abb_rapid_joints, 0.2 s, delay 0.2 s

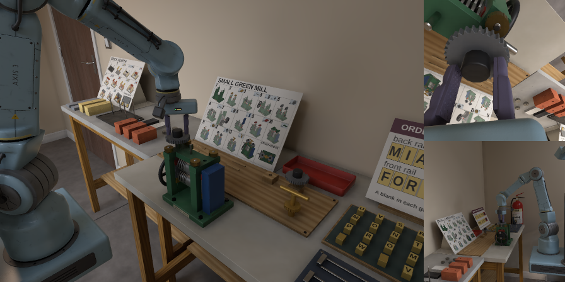R joints 45 9 36 120 -23 62 -73, 423 -77 1069, 0 1 -100, -77 63 0, 38. Torso joints 519. Base. Camera 0 -670 1369, 64 64 -42, 71 -71 -1
MoveAbsJ [44.8,9.0,36.3,120.1,-22.9,61.9,-72.5], vmax, fine, tool0;
g_MoveTo 38.0;
Set_torso [518.9];
Set_base [0.0,0.0,0.0];

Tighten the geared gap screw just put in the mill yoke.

MoveAbsJ [54.1,9.7,44.3,120.2,-24.5,62.1,-118.4], vmax, fine, tool0;
Set_base [0.1,0.1,0.0];
